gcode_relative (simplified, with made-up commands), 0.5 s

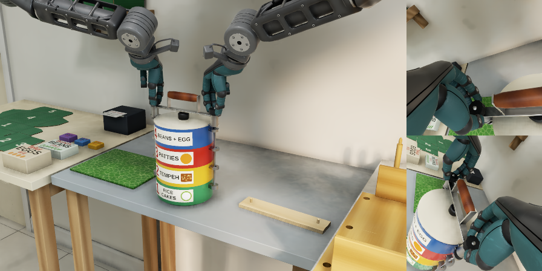R 68 -88 1008, 3 4 -100, 58 81 5, 19, tips 15 30 124, 23 64 125, 6 64 124, -10 41 61. L 61 89 1008, 5 3 -100, -87 -50 -6, 19, tips 14 -30 124, 24 -64 125, 6 -64 125, -10 -40 62. Base. Camera -814 -603 1294, 80 50 -33, 53 -85 0

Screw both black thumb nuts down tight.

T1 G91 G1 X0.0 Y0.0 Z0.0 A0.0 B0.0 C0.0 S3.5
T1 M100 (thumb) -1.8 -11.7 7.8
T1 M100 (index) 1.2 6.6 3.0
T1 M100 (middle) 0.1 5.3 3.1
T1 M100 (ring) 0.0 1.2 -4.3
T2 G91 G1 X0.7 Y0.6 Z0.3 A-0.2 B0.2 C-39.7 S3.2
T2 M100 (thumb) -3.6 10.8 6.4
T2 M100 (index) 0.6 -4.7 2.7
T2 M100 (middle) 0.7 -5.7 3.9
T2 M100 (ring) 0.0 -0.5 -3.1
